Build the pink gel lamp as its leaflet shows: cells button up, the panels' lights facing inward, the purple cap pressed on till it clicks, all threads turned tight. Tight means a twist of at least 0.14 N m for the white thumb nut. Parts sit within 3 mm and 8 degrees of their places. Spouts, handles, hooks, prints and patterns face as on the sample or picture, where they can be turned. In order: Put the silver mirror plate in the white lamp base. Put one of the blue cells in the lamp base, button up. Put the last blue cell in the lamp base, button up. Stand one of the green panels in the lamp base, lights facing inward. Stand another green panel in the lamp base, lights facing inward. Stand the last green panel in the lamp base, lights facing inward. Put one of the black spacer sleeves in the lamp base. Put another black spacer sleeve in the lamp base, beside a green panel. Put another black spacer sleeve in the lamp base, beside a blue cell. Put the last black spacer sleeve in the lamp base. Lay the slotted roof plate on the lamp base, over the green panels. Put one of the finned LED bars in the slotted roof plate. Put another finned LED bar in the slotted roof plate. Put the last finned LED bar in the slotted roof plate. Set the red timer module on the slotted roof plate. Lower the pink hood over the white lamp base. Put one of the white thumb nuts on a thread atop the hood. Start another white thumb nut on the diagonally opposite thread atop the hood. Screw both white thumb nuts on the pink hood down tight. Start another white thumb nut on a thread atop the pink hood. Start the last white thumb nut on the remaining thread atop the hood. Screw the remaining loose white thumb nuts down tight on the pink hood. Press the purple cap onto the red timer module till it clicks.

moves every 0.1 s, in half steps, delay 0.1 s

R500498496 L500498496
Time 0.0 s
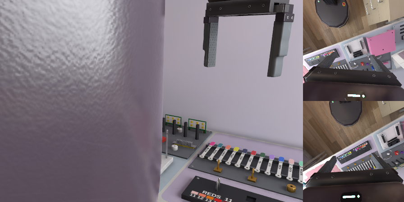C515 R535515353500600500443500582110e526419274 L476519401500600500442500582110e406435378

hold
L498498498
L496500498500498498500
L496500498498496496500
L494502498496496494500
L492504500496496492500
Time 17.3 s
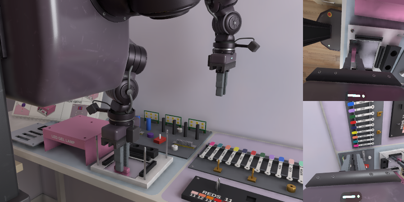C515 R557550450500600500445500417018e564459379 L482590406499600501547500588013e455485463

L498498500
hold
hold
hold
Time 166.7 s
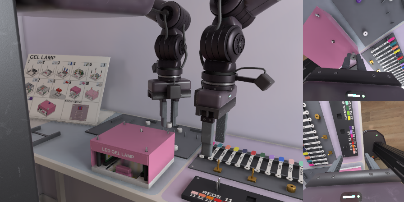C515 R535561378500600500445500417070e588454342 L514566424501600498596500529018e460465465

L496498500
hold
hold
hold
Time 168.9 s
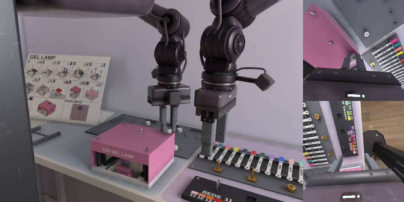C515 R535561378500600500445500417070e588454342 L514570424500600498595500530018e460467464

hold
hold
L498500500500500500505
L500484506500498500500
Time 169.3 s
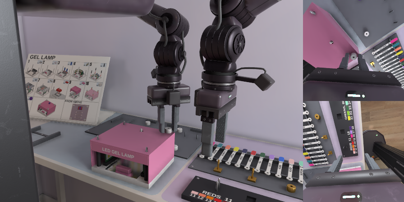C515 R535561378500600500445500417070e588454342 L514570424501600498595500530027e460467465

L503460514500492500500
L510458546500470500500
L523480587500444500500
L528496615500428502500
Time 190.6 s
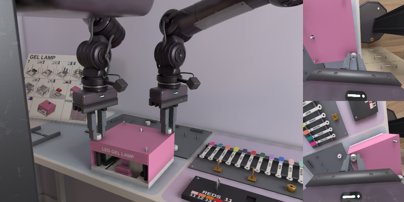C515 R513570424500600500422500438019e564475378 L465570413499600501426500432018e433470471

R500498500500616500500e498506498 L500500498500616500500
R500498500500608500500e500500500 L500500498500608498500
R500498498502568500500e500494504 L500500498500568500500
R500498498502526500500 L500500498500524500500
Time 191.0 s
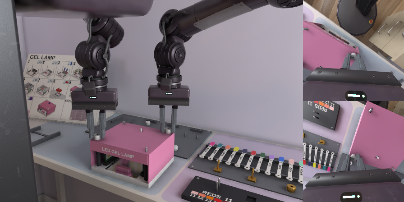C515 R513570424500600500401500513019e564476378 L465570413500600501400500507018e435467472

hold
hold
R500498498500498500510 L500500498500500500510
R500498498500498500508 L500500498500500500508
hold
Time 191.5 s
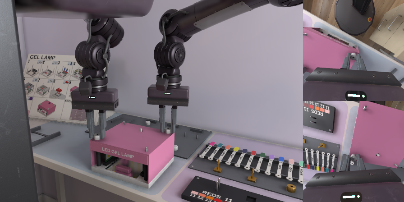C515 R513570424500600500402500518019e564475378 L465570413500600501401500512018e436466472

hold
R500500498500492500500 L500498498500490500500
R500500498500452500500 L500498498500450500500
R500498498500408500500e499472514 L498500496500408500500
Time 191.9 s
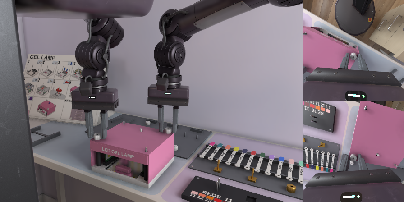C515 R513571424500600500401500511027e564474379 L465570413500600501400500503026e435467472

R500498498500388500500 L498500498500390500500
R500500498500384500500e495462518 L500500498500386500500
R498500498500384500500 L500500498500384500500
R500498498500384500500 L500498498502384500500
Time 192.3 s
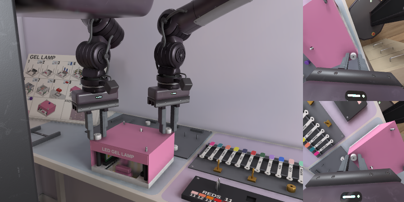C515 R513571424500600500419500442027e564468382 L465570413499600501422500437026e430471471

R500498496500384500500e493460516 L500498498502384500500
R500498496500384500500 L502498496500384500500
R500498498500384500500e485460519 L500500496500384500500
R500498498502384500500 L500500496500384500500
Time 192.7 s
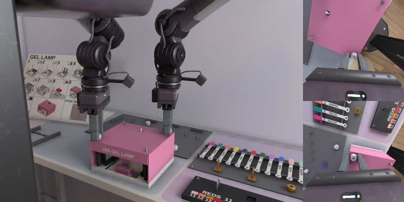C515 R513571424500600500504500400027e560458387 L465570413499600500510500401026e424477469

R502500498502384500500 L500500498500384500500
R502500496500384500500e490484509 L500498498500384500500
R500498496500384500500e498498502 L500498498500384500500
R500498498500386500500e502504500 L502500496500386500500e486510495
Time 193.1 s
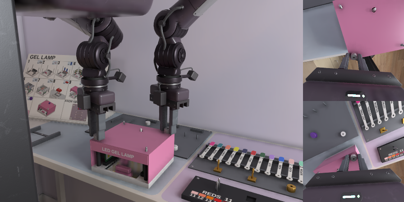C515 R513571424500600500572500431027e558453389 L465570413499600499577500436026e419479468

R500498498500384500500e500506500 L502500496500384502500
R500498498500384500500e500500500 L502498498500384502500
R500500496500384500500e500496500 L500498498502384500500
R500498498500384500500e500498500 L500498498502384500500
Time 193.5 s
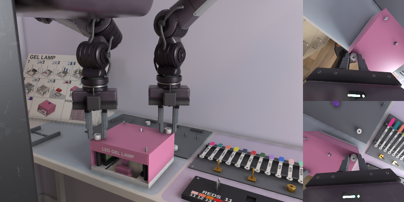C515 R513571424500600500598500522027e558453389 L465570413500600498596500528026e415483466

R500498498500384500500e502504498 L500500496500384500500
R500500498500384500500e500502500 L500500498500386500500
R502500496500384500500e500498500 L502500498500386500500
R502498496500384500500e500498500 L500498498500384500500
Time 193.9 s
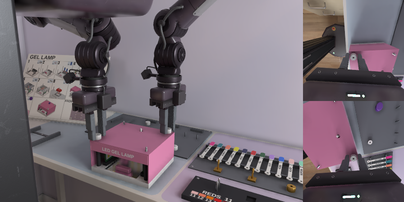C515 R513571424500600500554500584027e558453389 L465570413501600499549500587026e413485464

R500498498500384500500 L500498498500384500500e496502494
R500500498500392500474 L500500496500392500474e506498502
R500498498500432500500 L500500498500432500500
L500498498
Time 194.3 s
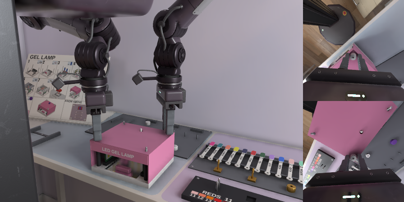C515 R513571424500600500472500596027e556450391 L465571413502600500467500594026e412486463

hold
hold
hold
R500500498502508500500 L502498498500508500500
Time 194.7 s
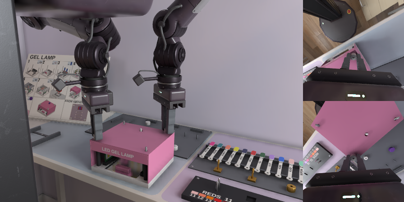C515 R513570424500600500463500593019e555448391 L465570413501600500457500590019e412486463

R500500498502548500500 L502498498500548500500
R500500498500592500500 L502498498500592500500
R500500498500612502500 L502498498500612500500e513484511
R500500498500616502500 L502498496500616500500
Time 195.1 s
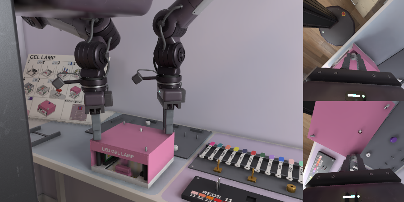C515 R513570424500600500497500600019e557452390 L465570413501600500492500600019e412485464

R500500498500616500500 L500498496500616500500
R500500498500616500500 L500498496500616500500e515482511
R500500498500616500500 L500498496500616500500
R500500498502616500500 L500498496500616500500
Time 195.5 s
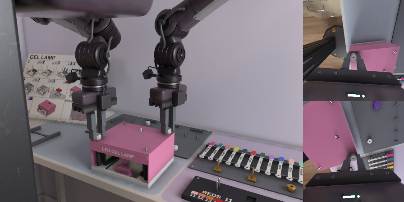C515 R513570424500600500575500566019e562461385 L465570413501600499571500570019e416482466

R500500498502616500500 L500498496500616500500
R500500498500616500500 L500498496500616500500e521482511
R500500498500616500500 L500498496500616500500
R500500498500616500500 L500498496500616500500
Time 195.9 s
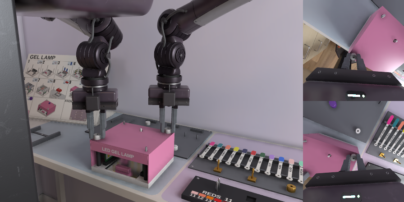C515 R513571424500600500599500484019e564470381 L465571413500600499599500490019e420479468

R500500498500616500500 L500498496500616500500e524484509
R500500498502616500500e500514494 L498498496500616500500
R500500498500616500500e500502500 L498498496500616500500
R500500498500616500500e500498502 L498498498500616500500
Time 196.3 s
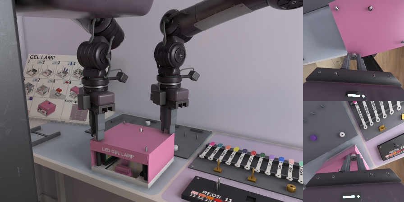C515 R513571424500600500541500409019e564476378 L465571413499600500546500411019e426474470

R500500498500616500500e500492504 L498498498500616500500
R500500498500616500500e498498502 L498498498500616500500
R500500498500616500500e498502500 L498498498500618500500
R500500498500616500500e498502500 L498498498500618500500
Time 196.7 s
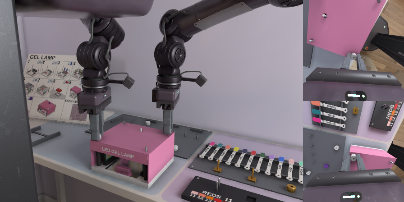C515 R513571424500600500466500406019e564475378 L465571413499600500472500404019e430471471

R500500498500616500500e498500502 L498498498500616500500e514486501
R500500498500616500500e500498502 L500498498500614500500e508492500
R500500498500616500500e498504500 L500498498500616500500
R500500498500608500500 L500498498502608500500
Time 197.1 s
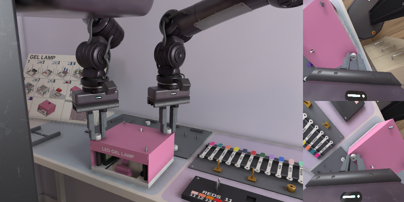C515 R513571424500600500406500466019e564475378 L465571413500600501408500461019e434468472

R500500498500568500500 L500498498502568500500
R500500498500524500500 L500498498500524500500
R500500498500504500500
hold
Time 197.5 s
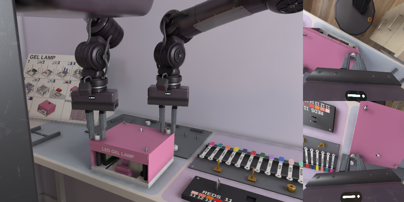C515 R513571424500600500402500518019e564478377 L465571413500600501401500512019e437465472

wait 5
R500500498500500500510 L500498498500500500510
R500500498500500500507 L500498498500500500507
hold
hold
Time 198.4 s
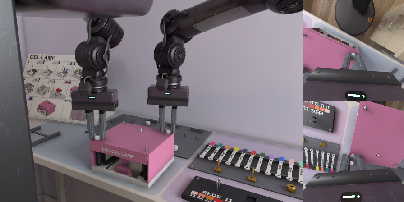C515 R513571424500600500402500518019e564478377 L465571413500600501401500512019e437465472

hold
hold
R500498496500474500500 L500498498500474500500
R500498496500428500500e501476512 L500498498500428500500
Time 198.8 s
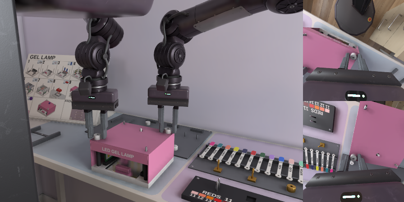C515 R513571424500600500401500510026e564478377 L465570413500600501400500504026e436466472

R500498498502396500500 L500498498500396500500
R498498500500384500500 L498500498500384500500
R498498498500384500500e497464520 L500500496500382500500
R500498498500384500500 L500500496500384502500
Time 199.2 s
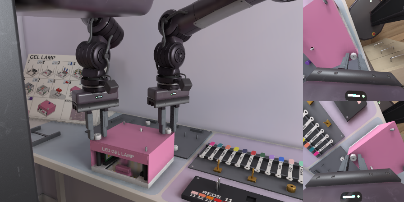C515 R513571424500600500418500442026e564473380 L465570413500600501422500437026e431469471

R502498498500384500500 L500498498500384502500
R502498498500384500500e491462518 L500498498502384500500
R500498496500384500500 L500500496502384500500
R498498496502384500500e489458519 L500500496500382500500
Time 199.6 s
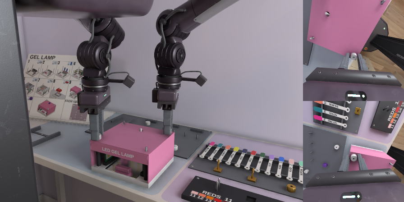C515 R513571424500600500492500400026e563464384 L465570413499600500498500400026e426474470

R500500496500384500500 L500500498500382500500e480512495
R500498498500384500500 L500498498500384500500
R500498500500384500500e487472513 L502498498500384500500
R502498498500384500500e490484509 L500500496500384500500
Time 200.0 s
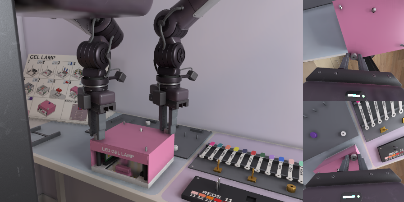C515 R513571425500600500579500439026e558454389 L465570413499600498583500445026e420478468

R500498496500386500500e500494500 L500500496502384500500
R502498496502384500500e498500502 L502498496500384502500
R502500496500384500500e500504500 L502498498500384500500
R500498498500384500500e500500500 L500498498500384500500
